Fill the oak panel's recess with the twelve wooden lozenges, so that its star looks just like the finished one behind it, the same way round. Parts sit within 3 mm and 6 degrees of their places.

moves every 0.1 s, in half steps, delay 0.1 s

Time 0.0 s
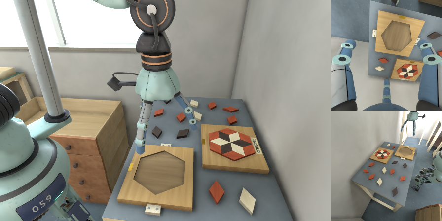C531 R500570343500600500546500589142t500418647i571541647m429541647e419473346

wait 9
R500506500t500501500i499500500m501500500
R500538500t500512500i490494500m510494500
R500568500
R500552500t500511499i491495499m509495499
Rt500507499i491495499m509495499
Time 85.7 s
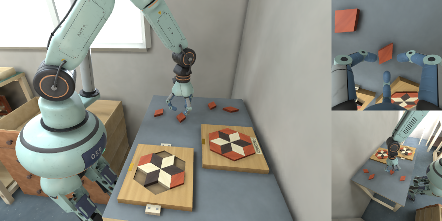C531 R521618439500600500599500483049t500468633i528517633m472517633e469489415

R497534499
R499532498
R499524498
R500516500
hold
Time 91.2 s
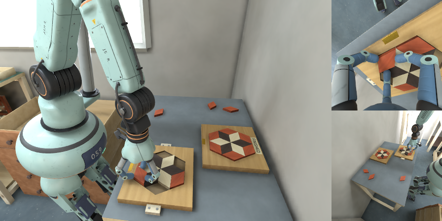C531 R482622351497600497593504536040t500472633i524514633m476515633e453482377

hold
Ri502501500m498500500
hold
hold
R501490502t500499500i501501500m499501500
R505480504
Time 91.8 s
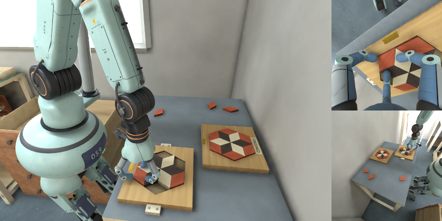C531 R482622351497600497593504536046t500469633i527515633m473516633e453482377

R514478514
R526482528502502499500m500500499
R543490543
R556496554
R565500565
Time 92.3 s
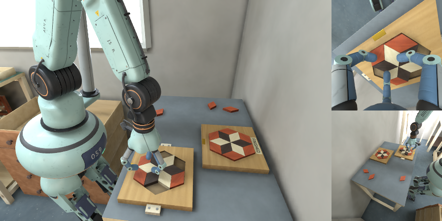C531 R488617357497600497594504535048t500468633i528516633m473516633e452480382

R572500572501502497500
R573502576
R574500575
R574500575503500498500
R573500574
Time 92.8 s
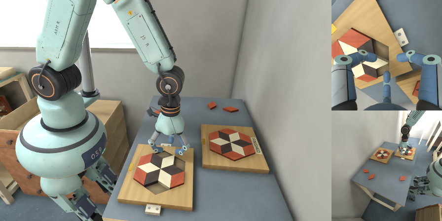C531 R508617376498600497594503534048t500468633i528516633m473516632e461483389

R573502574
R574500575501502497500
R573500574
R573500574
R573500574503500498500
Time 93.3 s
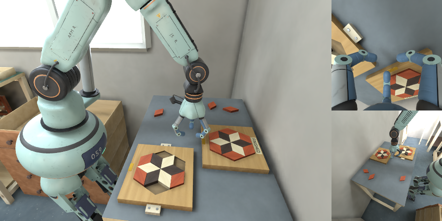C531 R528617397499600498594502533048t500468633i528516633m473516632e471489398

R573500574503502498500
R573502574
R573502574
R573500574502500496500
R574500575
